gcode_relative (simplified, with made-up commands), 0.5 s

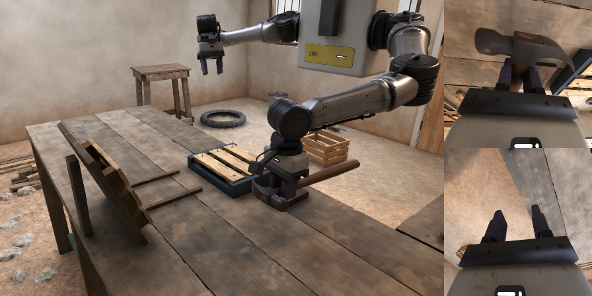R 415 -279 274, 11 32 -94, 94 -34 0, 48. L 663 304 108, 0 0 -100, -11 -99 0, 24. Base. Camera 1176 714 493, -58 -71 -40, -78 63 -1

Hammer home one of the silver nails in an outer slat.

T2 G91 G1 X0.0 Y0.0 Z0.0 A0.0 B0.0 C0.0 S0.4
M100 (base) 1.8 -0.4 0.0
